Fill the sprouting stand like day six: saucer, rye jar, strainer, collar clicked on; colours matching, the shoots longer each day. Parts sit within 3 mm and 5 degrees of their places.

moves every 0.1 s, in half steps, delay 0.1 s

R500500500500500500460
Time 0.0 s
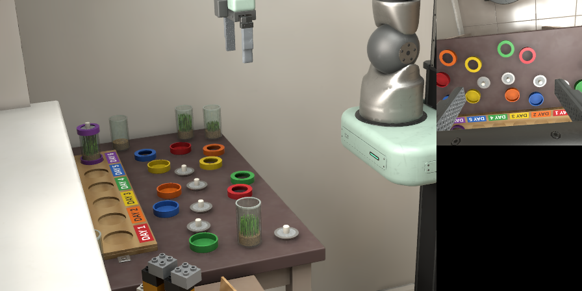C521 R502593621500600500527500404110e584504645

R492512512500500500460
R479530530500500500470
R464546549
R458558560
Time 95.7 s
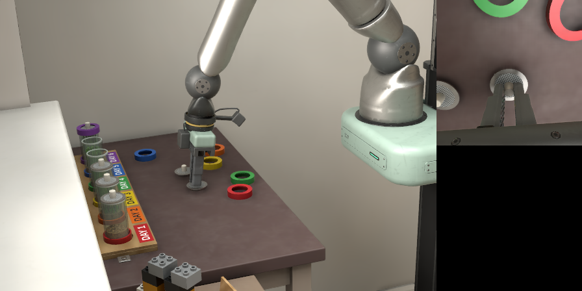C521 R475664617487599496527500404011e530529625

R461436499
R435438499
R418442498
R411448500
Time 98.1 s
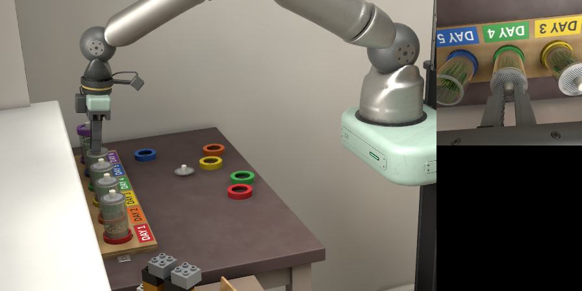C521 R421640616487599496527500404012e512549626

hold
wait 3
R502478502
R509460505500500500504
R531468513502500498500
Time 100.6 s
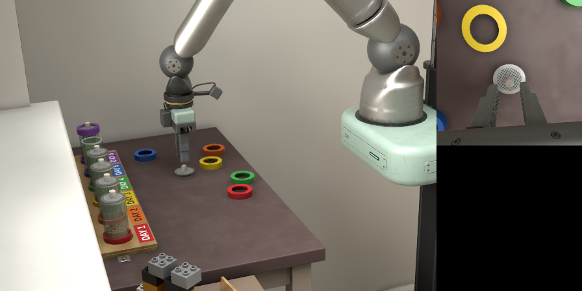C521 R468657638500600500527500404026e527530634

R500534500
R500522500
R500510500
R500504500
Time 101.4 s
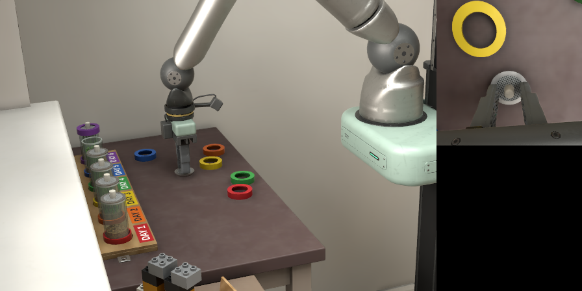C521 R468664638500600500527500404024e523534634

hold
hold
R500500500500500500497
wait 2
R496474501
R488448500
R465438498
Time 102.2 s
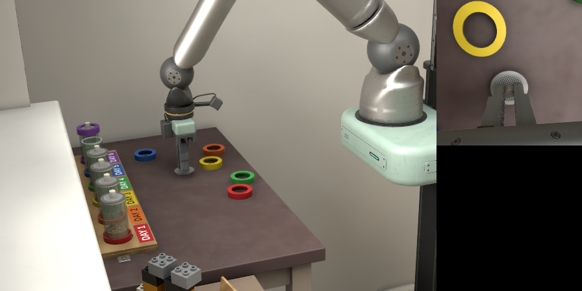C521 R467662638500600500527500404011e524532634

R438438497
R420444498
R412448497
R408454498
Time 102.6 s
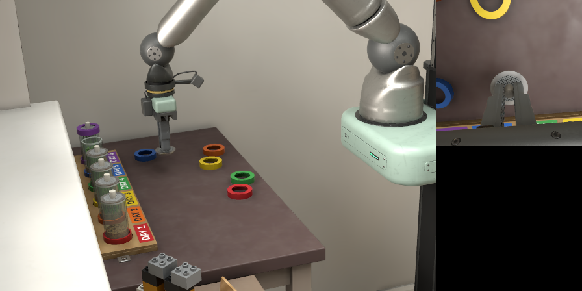C521 R455648638500600500527500404011e525532634

R408456498
R406460496
R406464496
R408474496
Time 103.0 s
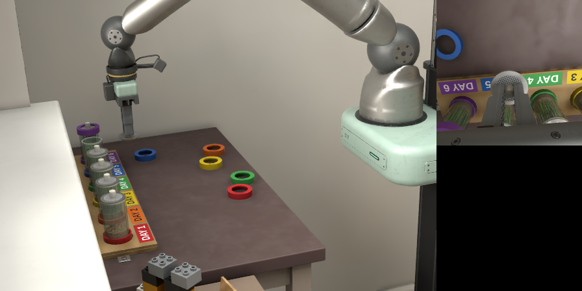C521 R434638637500600500527500404011e516541634

R416486497
R440508496
R467522498
R486516499
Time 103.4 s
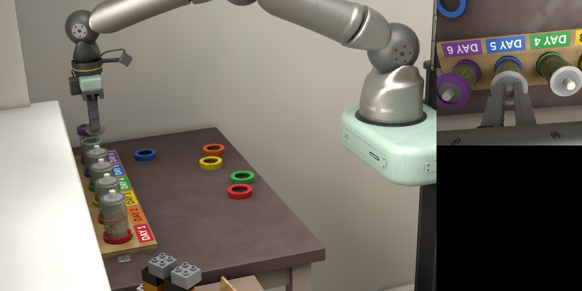C521 R417636637500600500527500404011e506558636

hold
hold
R500500500
hold
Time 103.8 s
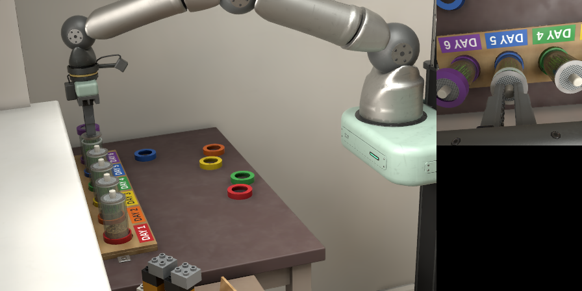C521 R415638636500600500527500404011e504560637

R500504500
R500508500
R500512500
R500512500
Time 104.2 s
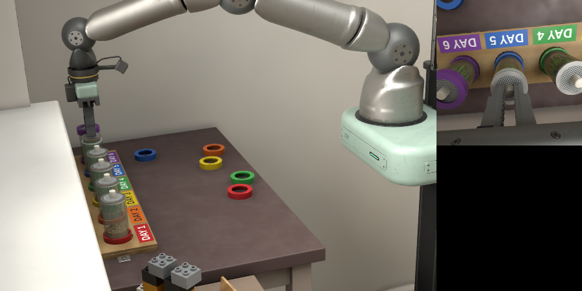C521 R415639636500600500527500404011e504561637

R500510500
R500506500500500500511
hold
hold
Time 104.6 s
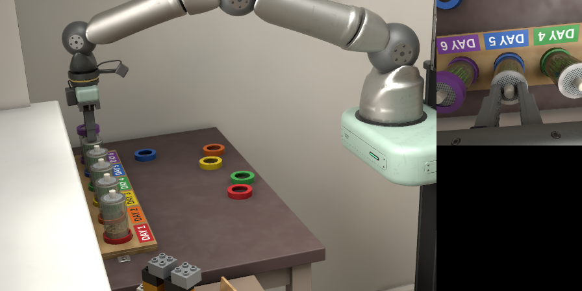C521 R415641636500600500527500404022e504561637

hold
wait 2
R500478502
R505460505500500500540
R518464521500500500540
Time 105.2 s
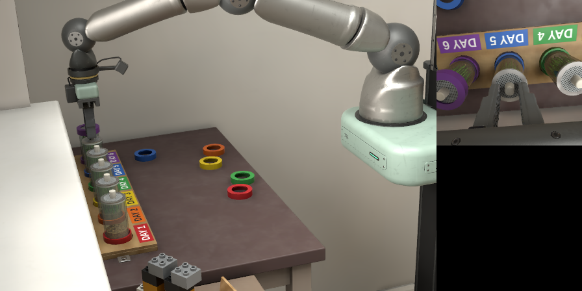C521 R415638637500600500527500404022e504561637

R533484539500500500540
R547504557500500500511
R554520565
R557532567e524460518
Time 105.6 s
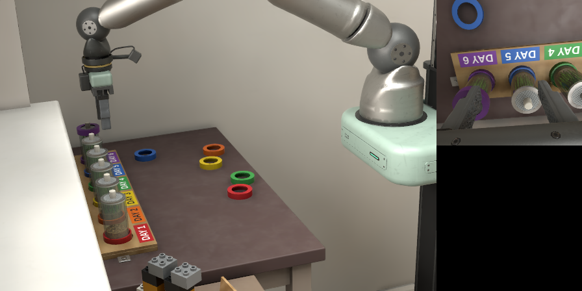C521 R424636647499600500527500404069e509550640

R557536567
R554544563
R549552556
R538558544
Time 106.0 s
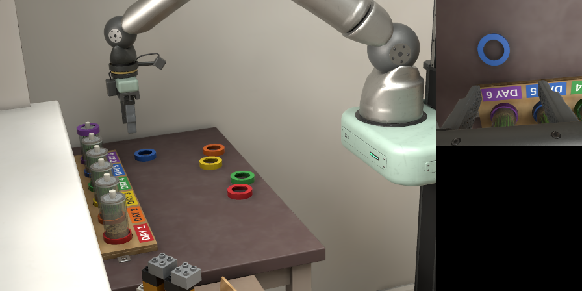C521 R436645661499600500527500404069e514543645

R526560534
R516556520
R508544509
R503524504
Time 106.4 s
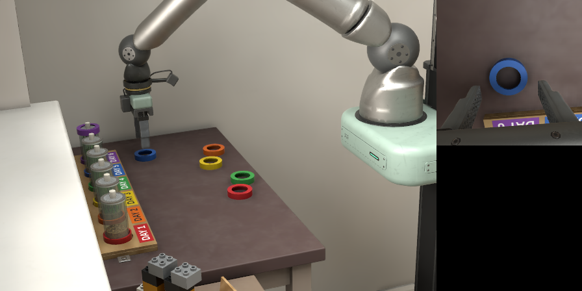C521 R441657667500600500527500404069e513545649

R500506500
hold
hold
R500518500
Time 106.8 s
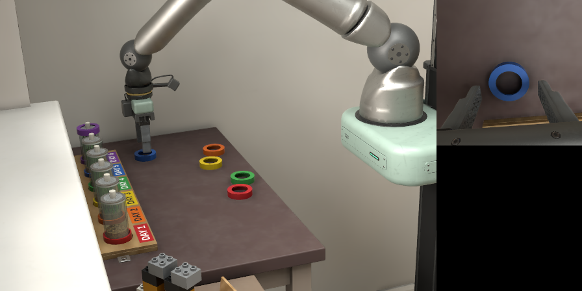C521 R441659667500600500527500404069e512546649

R500534500
R500534500
R500520500
R500510500
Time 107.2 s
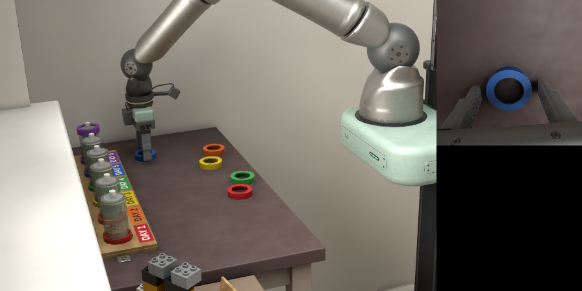C521 R441665667500600500527500404069e510549649

hold
hold
R500500500500500500478
hold
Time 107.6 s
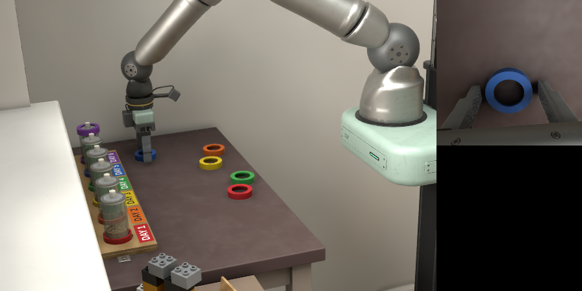C521 R441666667500600500527500404066e509550649

hold
hold
R500500500500500500491
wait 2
R500470498
R497440494
R487424484
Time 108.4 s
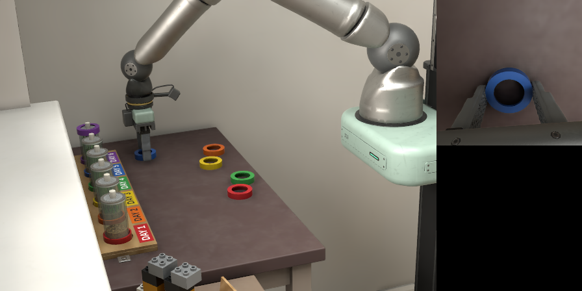C521 R441664667500600500527500404054e510548649

R474422470
R462422456
R454428445
R448438438
